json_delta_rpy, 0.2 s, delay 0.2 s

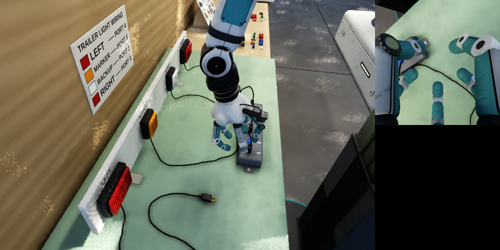R 376 125 209, -33 0 -94, 94 0 -33, 62, tips 0 -39 147, 37 -13 147, 23 31 147, -23 32 147, -37 -12 146. Base. Camera 414 631 705, 16 -72 -67, -98 -22 0

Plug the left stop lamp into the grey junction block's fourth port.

{"arm": {"position": {"x": 17.9, "y": 27.8, "z": -10.8}, "rotation": {"roll": 0.1, "pitch": 6.4, "yaw": -0.5}}}
